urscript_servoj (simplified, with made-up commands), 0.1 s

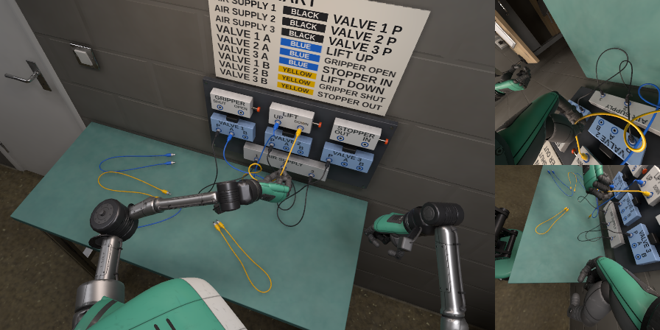R joints 119 63 -81 80 111 -102 -35, 504 -347 242, -23 -21 -95, 46 84 -30, 12, tips 17 28 107, 17 66 108, 7 44 74, -10 41 66, -21 39 59. L joints 100 31 -69 105 55 -59 -68, 622 -30 281, 98 -3 -19, 13 85 51, 0, tips 15 -44 123, 24 -50 125, 6 -51 124, -10 -42 57, -22 -41 51. Torso joints 179. Base. Camera 50 -138 1104, 56 20 -80, 34 -94 -1
right: servoj([2.0725, 1.0940, -1.4217, 1.3940, 1.9342, -1.7855, -0.6024])
right: rq_move(222)
right: set_thumb([0.017, 0.028, 0.107])
right: set_index([0.017, 0.066, 0.108])
right: set_middle([0.007, 0.044, 0.074])
right: set_ring([-0.010, 0.041, 0.066])
right: set_little([-0.021, 0.039, 0.059])
left: servoj([1.7472, 0.5375, -1.2055, 1.8299, 0.9591, -1.0307, -1.1865])
left: rq_move(255)
left: set_thumb([0.015, -0.044, 0.123])
left: set_index([0.024, -0.050, 0.125])
left: set_middle([0.006, -0.051, 0.124])
left: set_ring([-0.010, -0.042, 0.057])
left: set_little([-0.022, -0.041, 0.051])
set_torso([0.179])
set_base([0.000, 0.000, 0.0000])

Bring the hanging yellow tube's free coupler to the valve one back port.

right: servoj([2.0730, 1.0952, -1.4214, 1.3956, 1.9341, -1.7858, -0.6021])
right: rq_move(223)
right: set_index([0.018, 0.066, 0.107])
left: servoj([1.7879, 0.5121, -1.1754, 1.8469, 1.0496, -1.1135, -1.1696])
left: set_thumb([0.016, -0.054, 0.119])
left: set_index([0.022, -0.043, 0.123])
left: set_middle([0.005, -0.047, 0.122])
left: set_ring([-0.011, -0.042, 0.056])
left: set_little([-0.021, -0.041, 0.051])
